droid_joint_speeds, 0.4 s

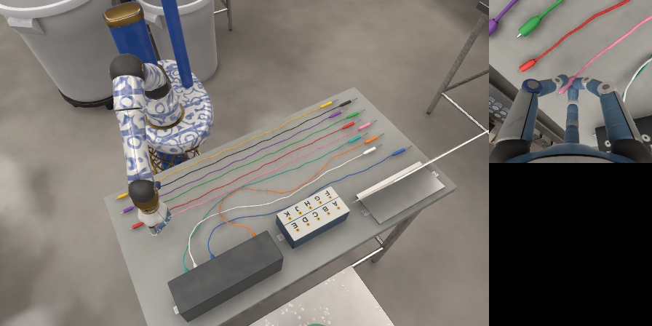R joints 22 35 1 96 -5 50 -48, 501 -192 928, -6 -4 -100, 87 49 -7, 6, tips 0 -12 145, 6 8 143, -5 8 143. Torso joints 554. Base. Camera 1084 -131 2007, -51 24 -83, 47 88 -4

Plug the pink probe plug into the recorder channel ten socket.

[0.14, 0.14, 0.28, -0.28, -0.16, -0.05, -0.86, 0.90, 0.000, 0.000, 0.000, 0.000, 0.000, 0.000, 0.000, 0.000, 0.000, 0.000, 0.000, 0.000, 0.000]
